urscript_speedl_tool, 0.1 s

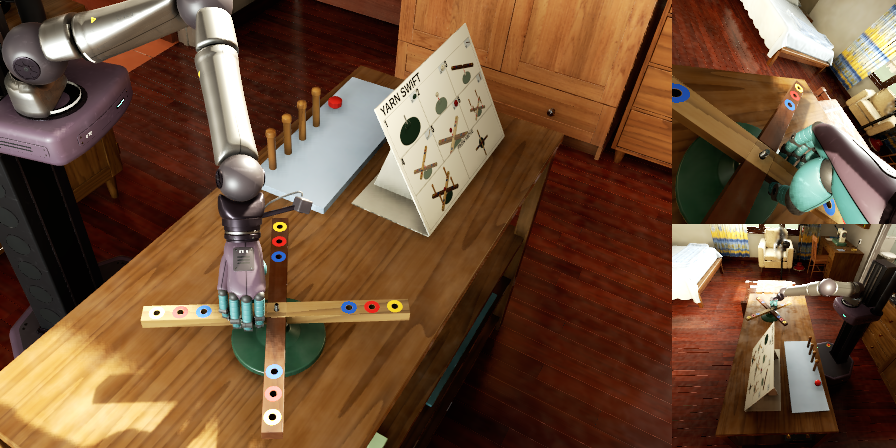R -124 901 711, -2 100 -2, 8 -1 -100, 26, tips 15 25 124, 21 67 126, 4 67 126, -13 66 121, -27 62 109. Camera 979, 1 69 72, 100 -2 0

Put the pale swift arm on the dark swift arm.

speedl(in_tool([0.000, 0.000, 0.000, 0.00, 0.00, 0.00]), a=5)
rq_move(227)
set_thumb([0.000, 0.000, 0.000])
set_index([0.000, 0.000, 0.000])
set_middle([0.000, 0.000, 0.000])
set_ring([0.000, 0.000, 0.000])
set_little([0.000, 0.000, 0.000])
